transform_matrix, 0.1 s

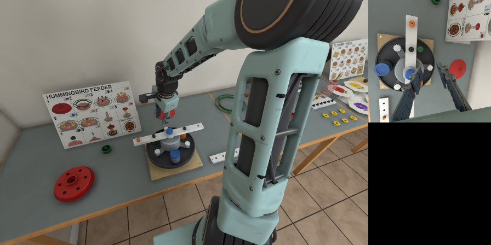R 527 47 231, 31 12 -94, 88 34 33, 42. Base. Camera -2 110 727, 67 -22 -71, -31 -95 0
matrix: -0.356 0.883 0.306 0.527 0.934 0.335 0.121 0.047 0.004 0.329 -0.944 0.231; gripper: 0.042
base: 0.000 0.000 0.000

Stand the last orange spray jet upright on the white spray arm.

matrix: -0.526 0.816 0.242 0.521 0.851 0.504 0.150 0.002 0.000 0.284 -0.959 0.230; gripper: 0.041
